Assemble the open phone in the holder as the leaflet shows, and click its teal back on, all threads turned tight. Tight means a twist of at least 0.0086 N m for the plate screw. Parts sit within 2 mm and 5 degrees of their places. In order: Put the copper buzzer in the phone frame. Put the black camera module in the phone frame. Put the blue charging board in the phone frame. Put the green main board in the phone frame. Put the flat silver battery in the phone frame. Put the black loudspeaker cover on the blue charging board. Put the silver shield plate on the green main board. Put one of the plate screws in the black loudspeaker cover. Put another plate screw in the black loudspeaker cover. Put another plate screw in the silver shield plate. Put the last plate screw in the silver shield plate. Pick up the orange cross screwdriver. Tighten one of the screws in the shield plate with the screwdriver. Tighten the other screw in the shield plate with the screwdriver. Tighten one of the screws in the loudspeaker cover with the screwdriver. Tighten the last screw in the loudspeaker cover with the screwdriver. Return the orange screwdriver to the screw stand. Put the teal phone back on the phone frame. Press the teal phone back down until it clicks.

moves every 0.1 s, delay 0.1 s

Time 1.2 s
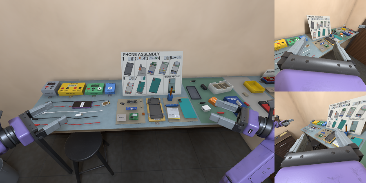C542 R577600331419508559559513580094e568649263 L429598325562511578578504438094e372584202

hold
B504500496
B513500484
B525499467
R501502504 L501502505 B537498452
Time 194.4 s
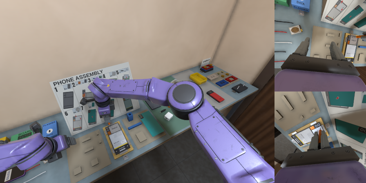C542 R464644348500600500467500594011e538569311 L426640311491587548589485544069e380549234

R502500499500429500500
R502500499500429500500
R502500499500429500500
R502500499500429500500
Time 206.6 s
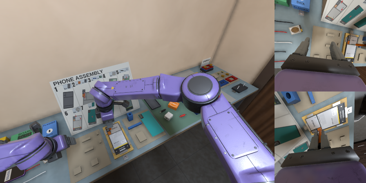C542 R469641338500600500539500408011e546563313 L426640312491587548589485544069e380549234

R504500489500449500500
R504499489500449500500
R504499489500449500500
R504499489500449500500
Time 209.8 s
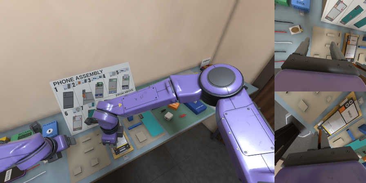C542 R478643315500600500505500600011e556556313 L426640312491587548589485544069e380549234

R500505501500542500500
R501502501500559500500
R501502501500566500500
R501502501500568500500
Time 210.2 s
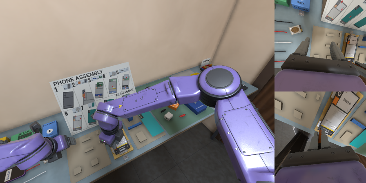C542 R478644315500600500549500587011e556558313 L425640312491587548589485544069e380549234

R502502501500569500500
R502502501500569500500
R502502501500569500500
R502502500499569500500
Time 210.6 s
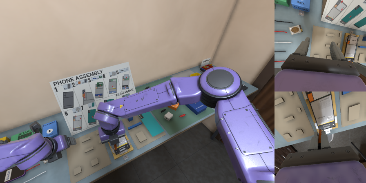C542 R478644315500600500596500528011e557559314 L425640312491587548589485544069e380549234

R502502500499569500500
R502502499500569500500
R502502499500569500500
R502502499500569500500
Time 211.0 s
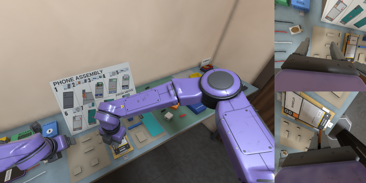C542 R479644315500600500588500452011e558561314 L425640312491587548589485544069e380549234

R501502499499569500500
R501502499499569500500
R501502499499566500500
R501502499499548500500
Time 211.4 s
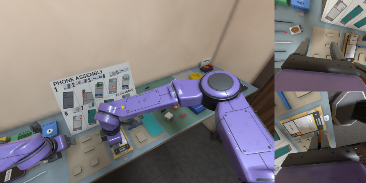C542 R479644315500600500529500404011e559563315 L425640312491587548589485544069e380549234

hold
hold
R500502500500503500500
hold
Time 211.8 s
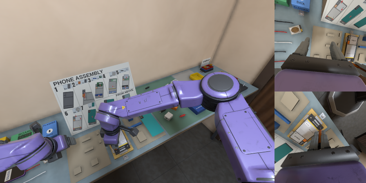C542 R479644315500600500497500400011e559564315 L425640312491587548589485544069e380549234

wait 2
R501499500
R501498500500496500500
R500497501500478500500
R500498501500456500500
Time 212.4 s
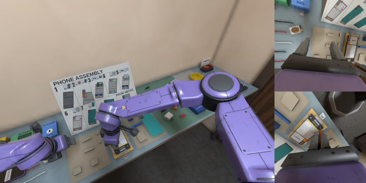C542 R479644314500600500499500400011e560564315 L426640311491587548589485544069e380549234

R500499501500439500500
R499500501500432500500
R499499501500430500500
R499499501500429500500
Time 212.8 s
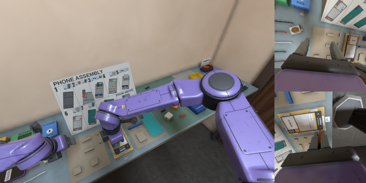C542 R479644315500600500561500421011e559562315 L426640312491587548589485544069e380549234

R499500501501429500500
R499500501501429500500
R498500501501429500500
R498499500500429500500
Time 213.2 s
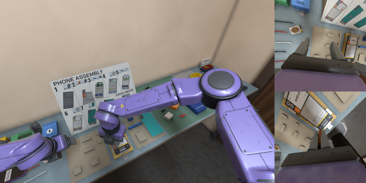C542 R479644315500600500599500489011e558560314 L425640312491587548589485544069e380549234

R498500499500429500500
R499500499500429500500
R499500499500429500500
R499500499500429500500
